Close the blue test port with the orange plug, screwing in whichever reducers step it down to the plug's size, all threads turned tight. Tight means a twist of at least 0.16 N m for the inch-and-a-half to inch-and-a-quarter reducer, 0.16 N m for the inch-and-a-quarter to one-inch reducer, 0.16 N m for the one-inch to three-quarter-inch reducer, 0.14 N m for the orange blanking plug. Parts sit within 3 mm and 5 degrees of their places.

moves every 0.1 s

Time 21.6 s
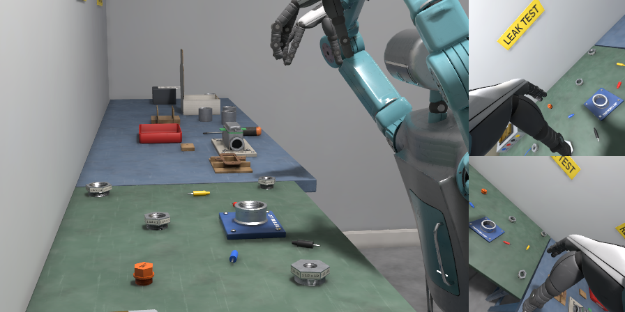C512 R545521630500600500400500492096t515488623i521606624m504606625e571516690 L532511526500600500600500508096t515512623i521394624m504394625e582517487

hold
B504498498
B513492494
B526485488
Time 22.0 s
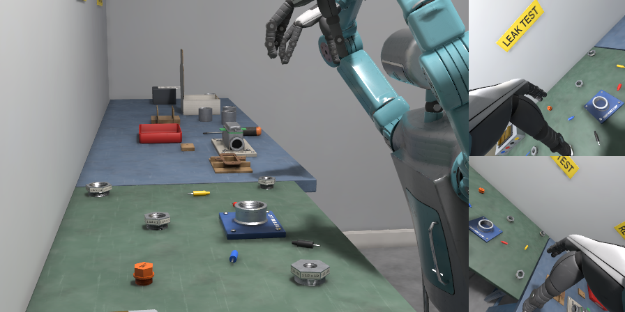C512 R542521633500600500400500493096t515488623i521606624m504606625e570516692 L528511529500600500600500507096t515512623i521394624m504394625e579517488

B537478482
B545474477
B549471475
B550471475
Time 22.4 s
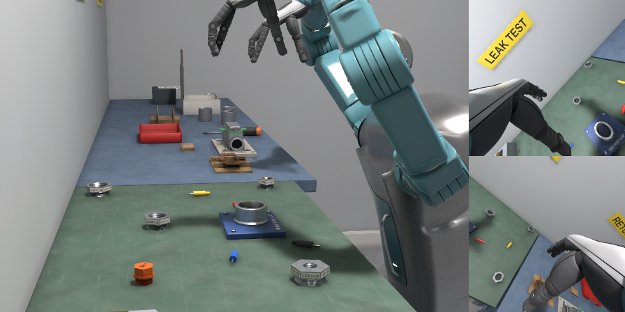C512 R524521651500600500400500500096t515488623i521606624m504606625e557516707 L502511548500600500600500500096t515512623i521394624m504394625e553517503

B547472477
B540476481
B530482486
B518490491
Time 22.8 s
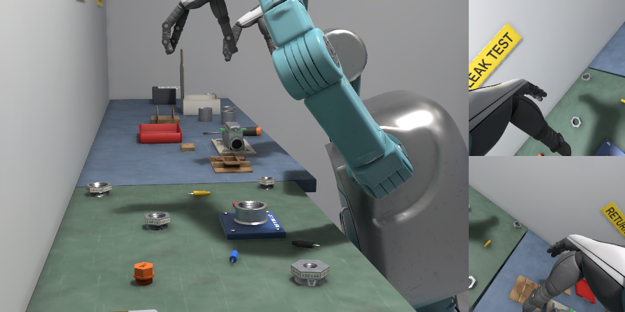C512 R510521667500600500400500505096t515488623i521606624m504606625e545516722 L483511565500600500600500494096t515512623i521394624m504394625e529517518

hold
hold
hold
hold
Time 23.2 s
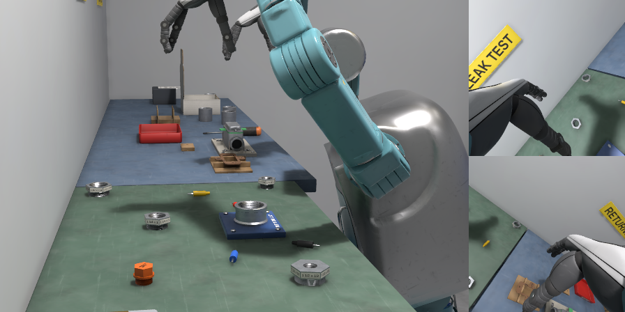C512 R510521666500600500400500506096t515488623i521606624m504606625e545516723 L483511565500600500600500494096t515512623i521394624m504394625e528517519

hold
hold
hold
hold
R497500515
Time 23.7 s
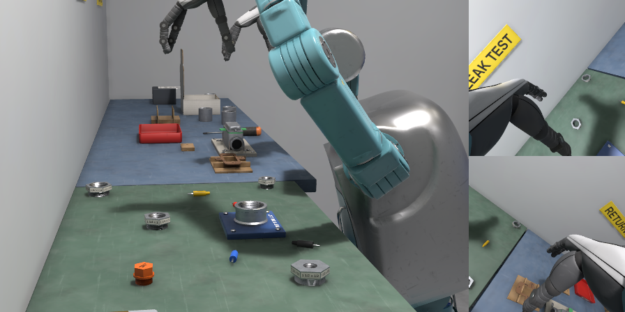C512 R510521667500600500400500506096t515488623i521606624m504606625e545516723 L483511565500600500600500494096t515512623i521394624m504394625e527517519

R495500531e510512519
R493500544e515515524
R492500549e517517524
R491500550e516518522
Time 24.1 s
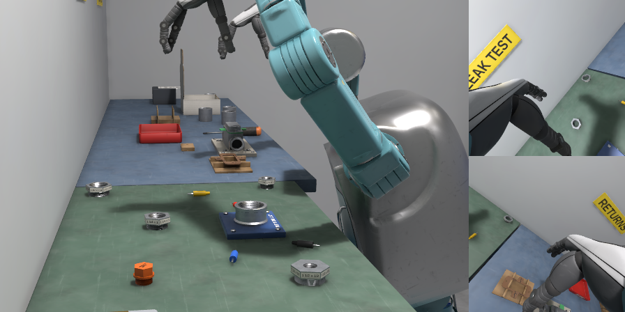C512 R507521686500600500400500506096t515488623i521606624m504606625e550522732 L483511565500600500600500494096t515512623i521394624m504394625e527517519

R491500550e514517519
R492500548e512515516
R492500545e510514513
R493500538e508511509
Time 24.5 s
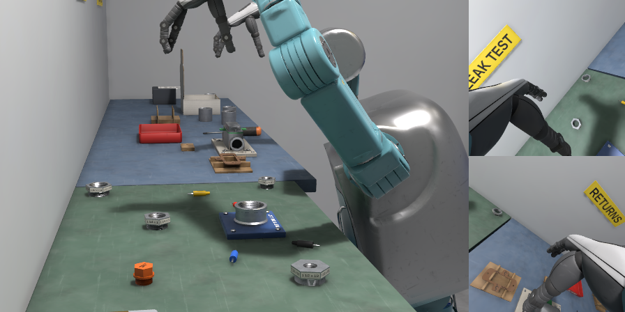C512 R504521705500600500400500505096t515488623i521606624m504606625e555529739 L483511565500600500600500494096t515512623i521394624m504394625e527517519

R494500529e505508506
R497500517
hold
hold
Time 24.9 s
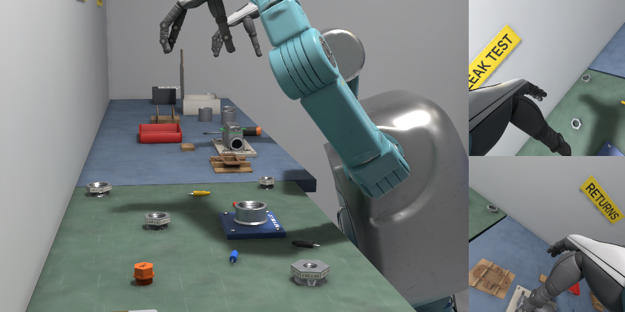C512 R503521712500600500400500506096t515488623i521606624m504606625e556531741 L483511565500600500600500494096t515512623i521394624m504394625e527517520

hold
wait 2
Li499500500m500507500
Li497500500m500533494
Li495500500m501556473
